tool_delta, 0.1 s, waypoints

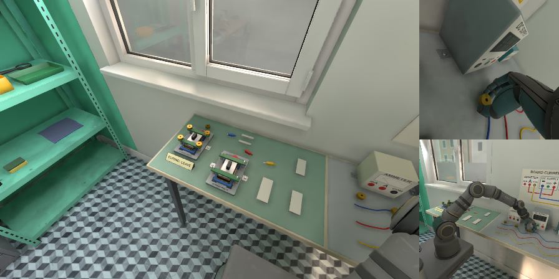R 721 577 177, 0 100 1, 99 0 -16, 23, tips 13 21 104, 18 57 105, 3 56 105. Base. Head 26 45. Camera 592, 0 71 70, 100 0 0

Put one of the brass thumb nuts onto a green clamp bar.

R500500500500500500493t500501500i500497500m500497500 E499500
